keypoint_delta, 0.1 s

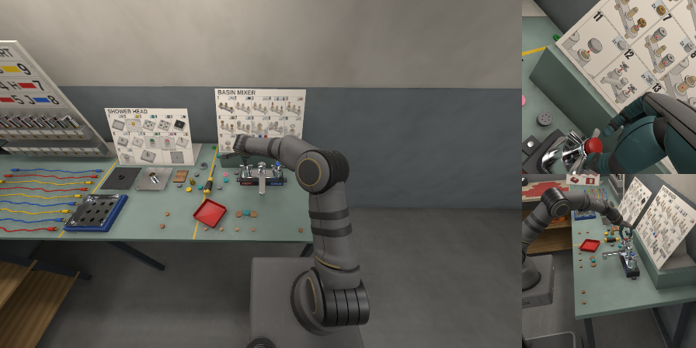R -69 586 569, 1 100 -1, 1 1 100, 15, tips 13 20 105, 13 59 105, 5 36 62. Base. Head 0 50. Camera 1527, 0 77 64, 100 0 0

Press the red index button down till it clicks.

R501491507498500505498500496t500500500i500500500m500500500 B500500500
